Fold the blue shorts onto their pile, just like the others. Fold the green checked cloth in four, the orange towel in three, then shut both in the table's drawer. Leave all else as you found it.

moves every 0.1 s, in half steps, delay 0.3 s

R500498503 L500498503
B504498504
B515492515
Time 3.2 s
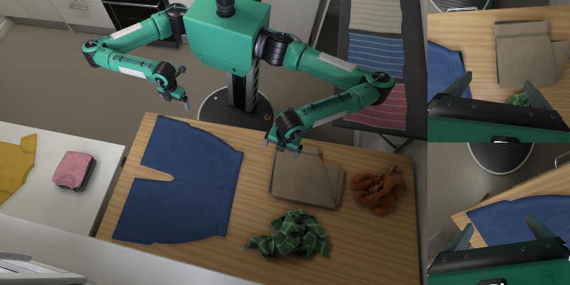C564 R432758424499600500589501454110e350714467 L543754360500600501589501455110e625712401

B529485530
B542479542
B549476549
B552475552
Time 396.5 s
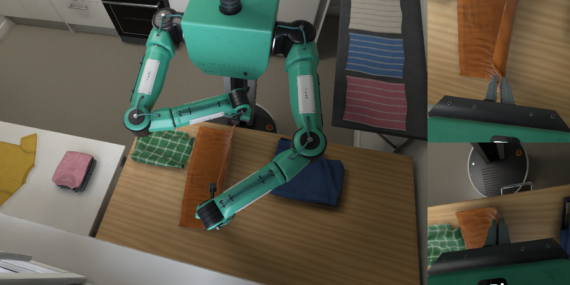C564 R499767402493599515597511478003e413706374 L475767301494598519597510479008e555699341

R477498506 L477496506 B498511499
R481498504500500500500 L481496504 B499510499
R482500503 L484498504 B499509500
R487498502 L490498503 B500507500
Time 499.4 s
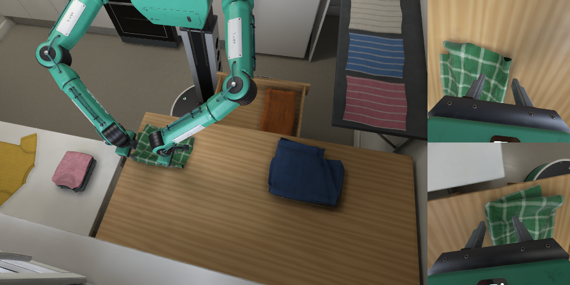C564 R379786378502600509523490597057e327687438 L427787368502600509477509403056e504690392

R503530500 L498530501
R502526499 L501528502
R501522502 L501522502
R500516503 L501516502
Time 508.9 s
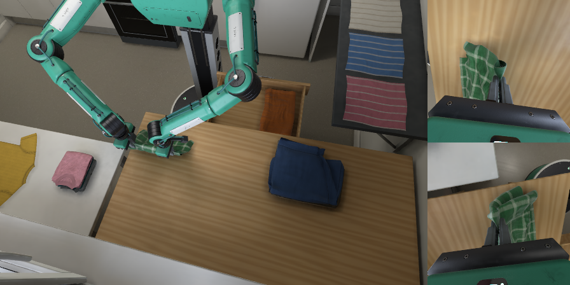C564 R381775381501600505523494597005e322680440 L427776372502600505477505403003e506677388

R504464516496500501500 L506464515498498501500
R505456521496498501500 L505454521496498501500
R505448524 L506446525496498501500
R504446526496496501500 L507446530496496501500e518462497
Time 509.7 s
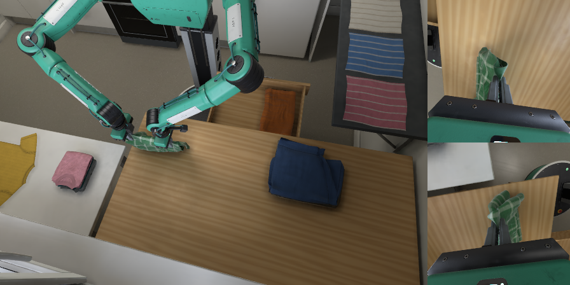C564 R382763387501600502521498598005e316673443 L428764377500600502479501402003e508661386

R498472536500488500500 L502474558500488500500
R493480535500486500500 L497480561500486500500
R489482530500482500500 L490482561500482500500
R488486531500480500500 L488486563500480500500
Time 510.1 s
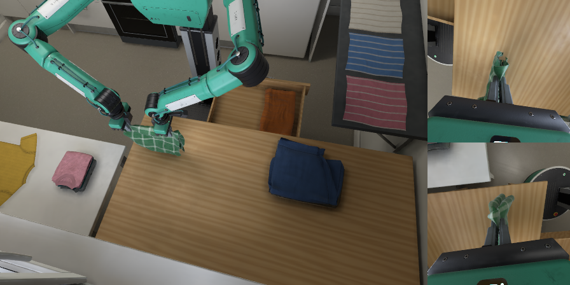C564 R382754393500600500515500599005e312666446 L429755386499600499485499401003e511654386

R487486529500480500500 L487488564500480500500
R485488528500480500500 L486490562500480500500e474494499
R485490528500480500500 L484492563500480500500
R485492528500478500500 L483492562500478500500
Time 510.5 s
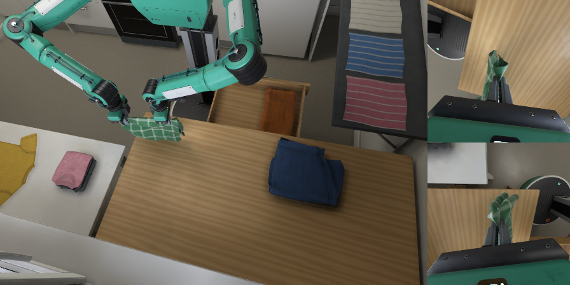C564 R380751399500600500503500600005e308664450 L427751398500600499497499400003e509652386

R485494528500478500500 L481494563501478502500
R485494528500480500500 L482494560501478502500
R488494528500480500500 L482496560500480500500
R489496530500478500500 L482498560500480500500e456510504
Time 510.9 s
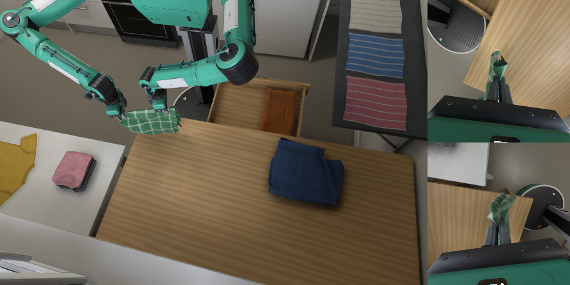C564 R376749405500600500488500599005e304662454 L423749411500600499512499401003e502652386

R489496530500478500500 L480498561500478500500e456510504
R488498531501480502500 L480498561501478502500e456514507
R491498531501480502500 L480498561501480502500
R491498531500480500500 L480500561500480500500
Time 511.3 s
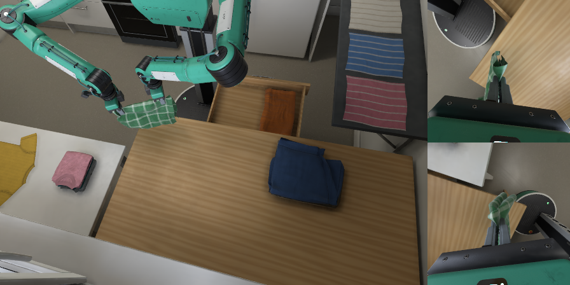C564 R373748411500600499473501596005e300661459 L419749423500600500526500404003e494654386

R492496530500480500500 L479500560500480500500
R491498531500482500500 L477500561500480500500
R493498532500480500500 L476500559498480501500
R493498532500480500500 L476500559500480503500
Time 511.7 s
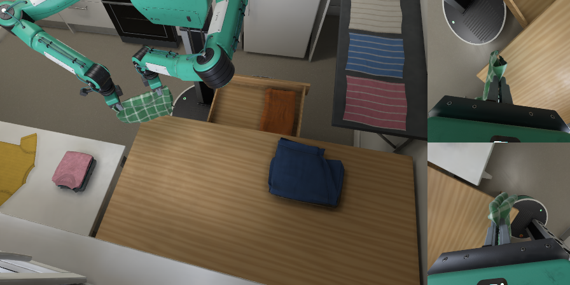C564 R370748417500600500459500591005e297660464 L414749436500600500541500409003e485657388

R493498532500480500500 L475500558501480502500e450518519
R492500530500480500500 L475500558500480500500e446516521
R492500530500480500500 L472500557500480500500e446518524
R492500530500482500500 L472500557501480502500
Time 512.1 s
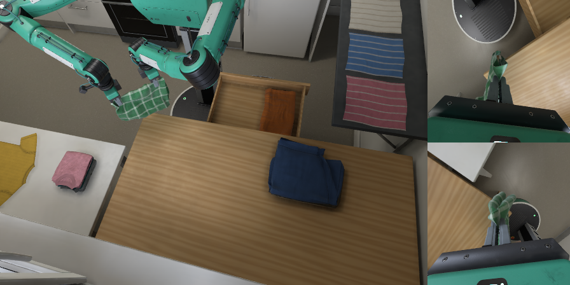C564 R368748423500600500446500584005e295660469 L408749448500600499554500416003e474661391

R493498532500482500500 L472500557501480502500
R495498531500480500500 L474502556498482501500
R495498528500482500500 L475502550498484501500
R496500525500484500500 L477502544500484500500
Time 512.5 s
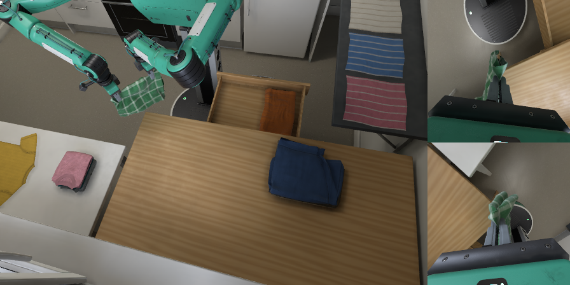C564 R366748429500600500435501576005e292659474 L402749460500600500565500424003e462665396

R498500521500488500500 L483500534501488502500
R501498514501492502500 L488500524501492502500
R500498507 L494498512
L499498506500498500500
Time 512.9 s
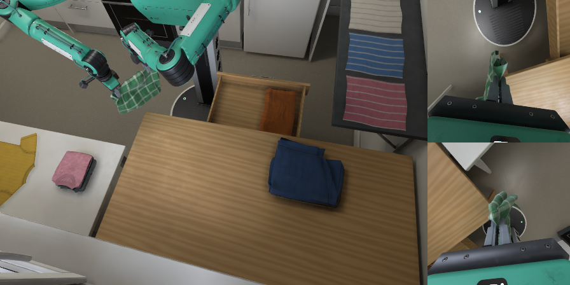C564 R364749435501600500426501567005e290659479 L396750470500600500574500433003e453669401

hold
hold
hold
L504500502
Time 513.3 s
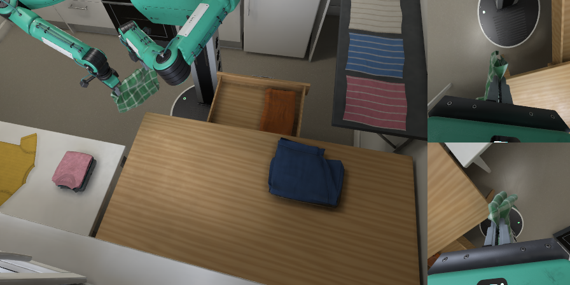C564 R364749436500600500423500564005e290659480 L394750473500600500577500436003e450671403

R504498502 L506500501
R506498501
hold
hold
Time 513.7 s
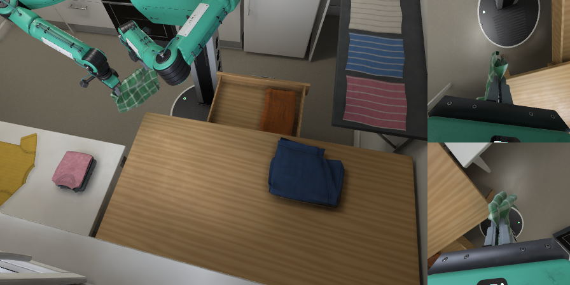C564 R364749436500600500423500564005e290659480 L394750473500600500577500436003e450671403

hold
hold
B499501502
B493507511
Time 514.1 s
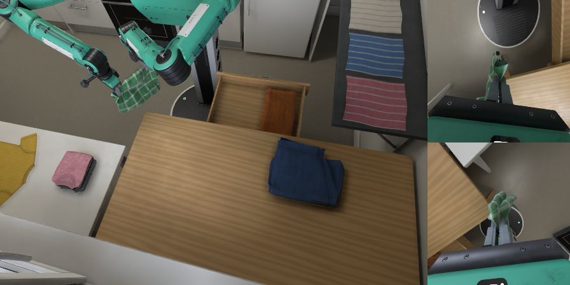C564 R364749436500600500423500564005e290659479 L394750473500600500577500436003e450671403

B484516526
B475525542
R514492505498498501500 B467532555
B461538565
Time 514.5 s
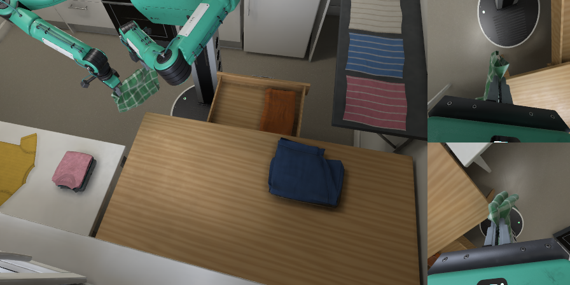C564 R365749436500600500423500563005e291659478 L395750473500600500577500437003e453671404

B456541571
B455542574
B456541572
B460538567
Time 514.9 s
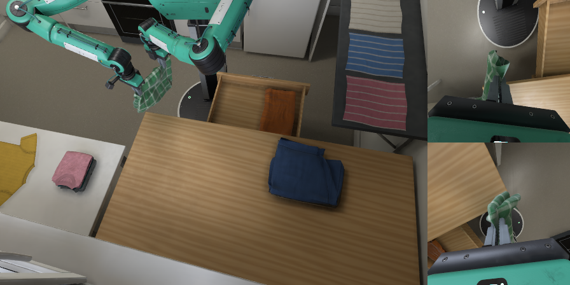C564 R394749435500600500414500551005e314659465 L419750476500600500586500449003e485671416

B465533558
B473526546
B482518531
B492509515
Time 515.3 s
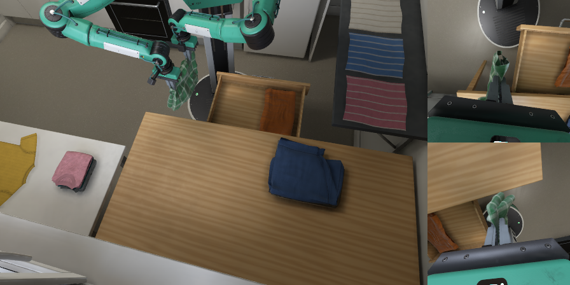C564 R433749440500600500405500532005e348659454 L448750485500600500595500468003e525671440

hold
hold
hold
hold
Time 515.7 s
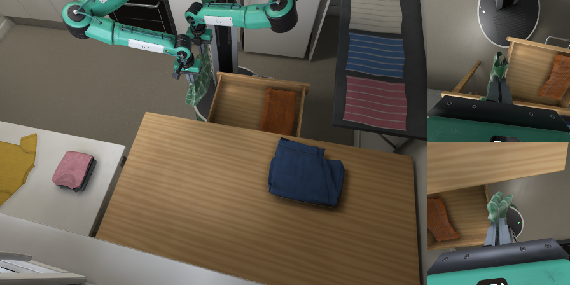C564 R451748446500600500402500522005e365659450 L462750492499600499597501477003e543671454

hold
hold
hold
hold
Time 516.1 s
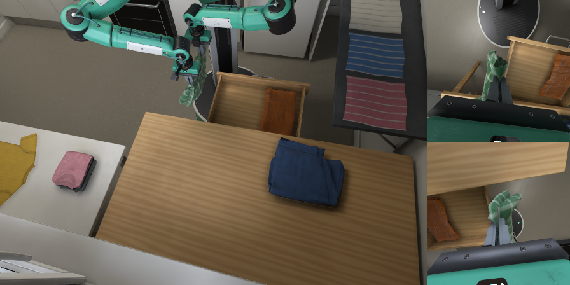C564 R450749444500600500403500522005e364659450 L461750491500600500597500477003e542671454

hold
hold
hold
hold
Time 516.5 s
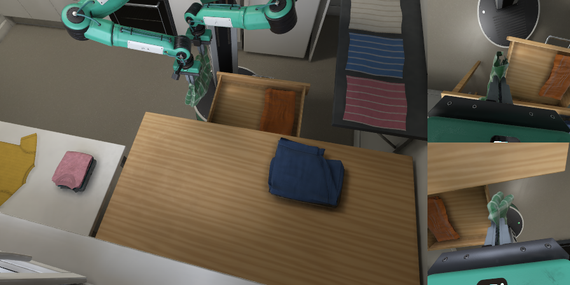C564 R450749445500600500403500522005e365659450 L461750491500600500597500477003e542671454

hold
hold
hold
hold
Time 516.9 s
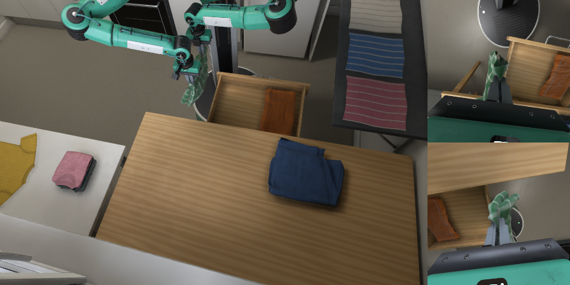C564 R450749445500600500403500522005e365659450 L461750491500600500597500477003e542671454

hold
hold
hold
hold
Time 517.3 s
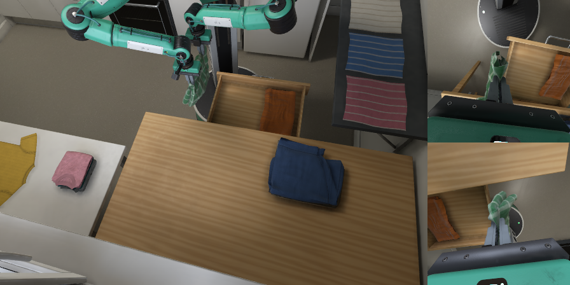C564 R450749445500600500403500522005e365659450 L461750491500600500597500477003e542671454

hold
hold
R502508503 L501508502
R502520503 L501520502
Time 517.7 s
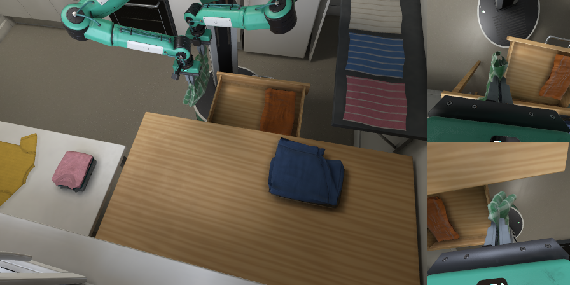C564 R450749445500600500403500522005e365659450 L461750491500600500597500477003e542671454

R501534502498500501500 L501534502
R501542502 L503542500e506544508
R502548503497502500500 L503548500e512564513
R502552503 L504554502e511560515
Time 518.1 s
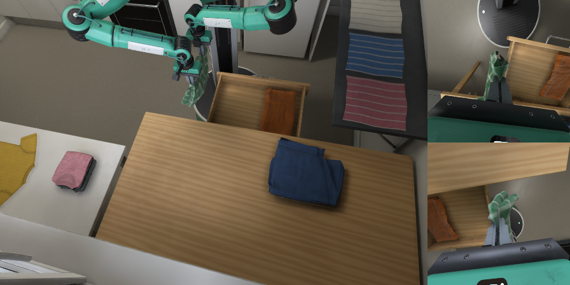C564 R450751445500600500403500522005e365660450 L461752491500600500597500477003e542672454

R502554503496500501500 L504554502e509556516
R502554503 L503554500e514564519
R503554500497500502500 L504556502e511558519
R504552502 L504554502e506542515
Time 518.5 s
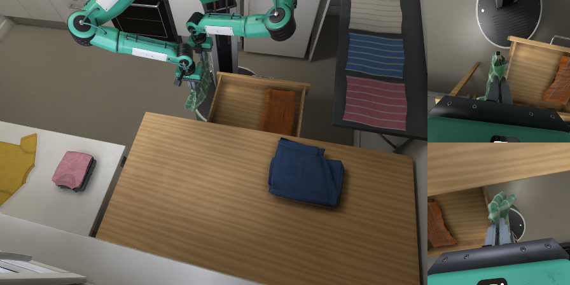C564 R450761445500600498403500523005e367665448 L461762491500600500597500477003e544683456

R502554503496500501500 L503554500500502500500e508546519
R502554503496500501500 L504554499e514558527
R504554502497500502500 L506554501500500503500
R506552501499500506500 L508554501499500506500
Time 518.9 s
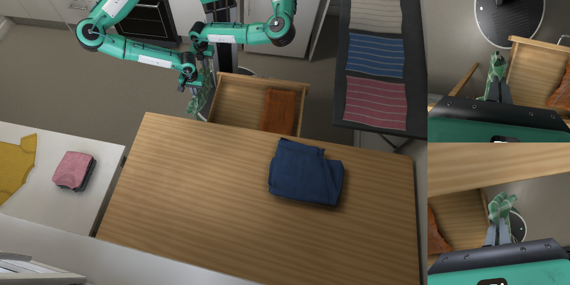C564 R451773445499600496403500523005e371672446 L462774491500600500597500477003e545694460

R509552499499500508500 L508554501501500509500
R512552499498502511500 L510552500503500510500
R514550499498502514500 L515550497502498513500
R520546498499502516500 L522546496503500515500
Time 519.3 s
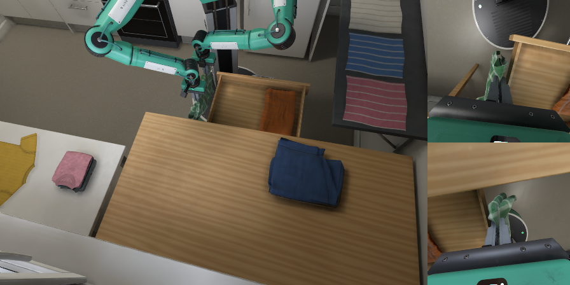C564 R451785445497600495403498523005e376679444 L462786491498600500597501476003e548704465

R533536494501500514500 L533536494503500515500e553512509
R543526491501500512500e573524475 L543526491504500512500e558502505
R549518489500500510500 L549518489503500510500e562498504
R551514488500502510500 L550516491503500510500e563498506
